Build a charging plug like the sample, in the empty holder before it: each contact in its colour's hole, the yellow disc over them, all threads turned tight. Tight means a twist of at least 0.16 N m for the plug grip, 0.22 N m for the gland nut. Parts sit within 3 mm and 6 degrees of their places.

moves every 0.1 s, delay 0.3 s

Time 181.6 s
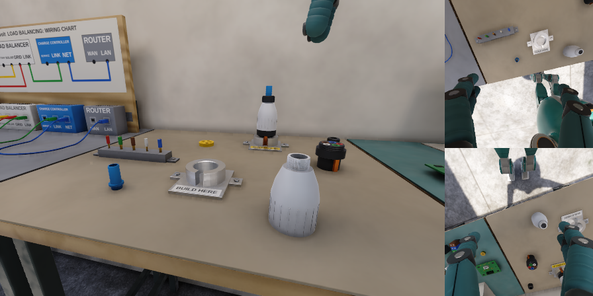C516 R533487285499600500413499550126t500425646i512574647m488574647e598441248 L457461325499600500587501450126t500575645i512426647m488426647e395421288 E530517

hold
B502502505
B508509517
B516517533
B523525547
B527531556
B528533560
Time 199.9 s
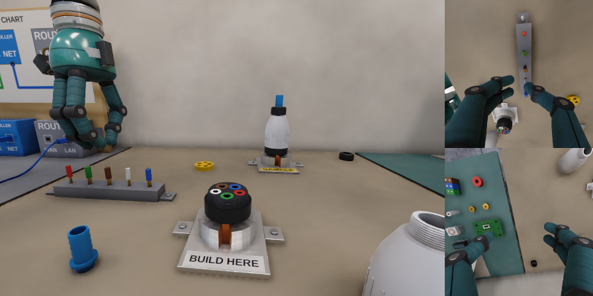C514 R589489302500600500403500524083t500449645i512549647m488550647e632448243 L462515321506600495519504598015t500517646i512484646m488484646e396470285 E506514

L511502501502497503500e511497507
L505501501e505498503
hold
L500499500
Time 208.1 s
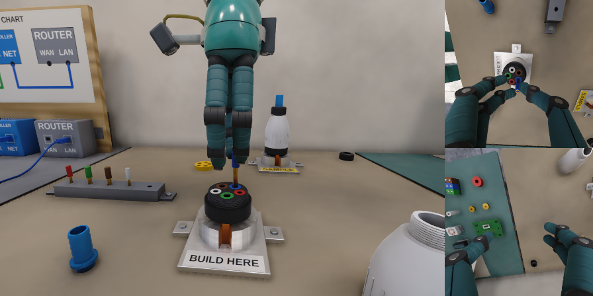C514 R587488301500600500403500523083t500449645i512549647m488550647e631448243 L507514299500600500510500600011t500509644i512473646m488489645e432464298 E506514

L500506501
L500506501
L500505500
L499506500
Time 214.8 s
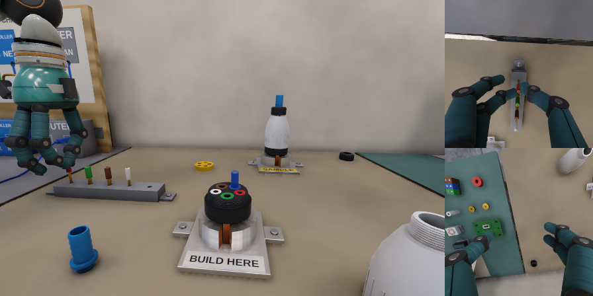C514 R589488302500600500403500524083t500449645i512549647m488550647e632448243 L438523326500600500510500599012t500509645i512469646m488492644e384464274 E506514

L543473483500483500500e520489518
L546477482500482500500
L547481480499481500500
L548483480499479500500
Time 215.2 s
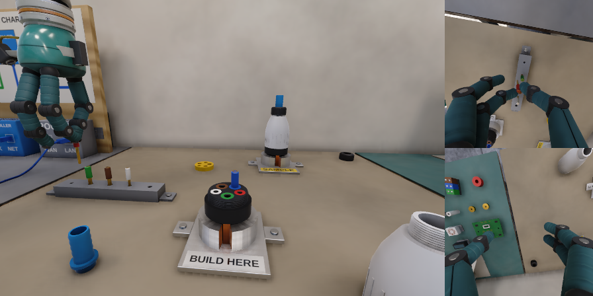C514 R582488306500600500403500523083t500449645i512549647m488550647e626448248 L443509325500600500493500600012t500510645i512469646m488492644e383459283 E506514

L549485480500478500500
L549487480500479500500
L549490480500479500500
L549492480500479500500
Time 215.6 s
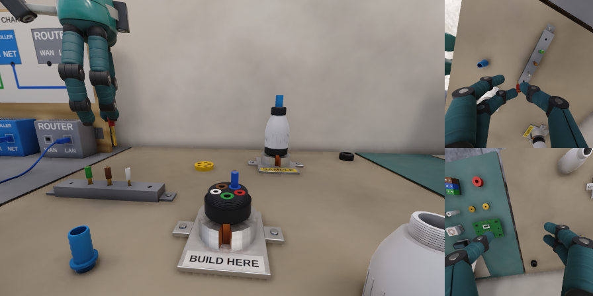C514 R582488306500600500403500523083t500449645i512549647m488550647e626448248 L463501316500600500465500594012t500510645i512469646m488492644e396456292 E506514

L550497480500480500500
L549502480499482500500e545493513
L544511482500484500500e539497510
L536519485500487500500
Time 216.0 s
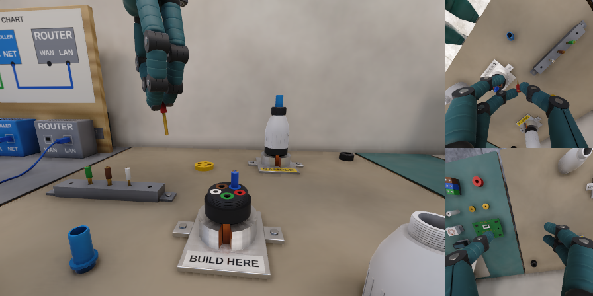C514 R582488306500600500403500523083t500449645i512549647m488550647e626448248 L484497307500600501438499579012t500510645i512469646m488492644e414453300 E506514

L522523491500491499500
L509523497500495499500
L501519500
L499513500
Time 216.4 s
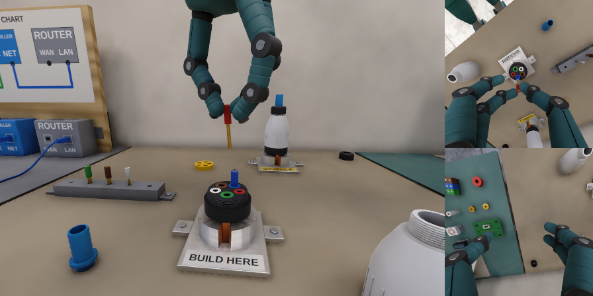C514 R585490305500600500403500523083t500449645i512549647m488550647e628450247 L505505299499600500423499564012t500510645i512469646m488492644e431456302 E506514

L500506500
hold
hold
hold
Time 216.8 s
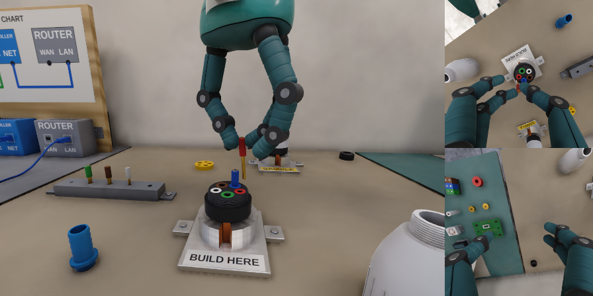C514 R587488301500600500403500523083t500449645i512549647m488550647e631448243 L509510294500600500421500561012t500510645i512469646m488492644e434457298 E506514

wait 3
L499501500
L497503500
L496504499
L496504499
L498504500
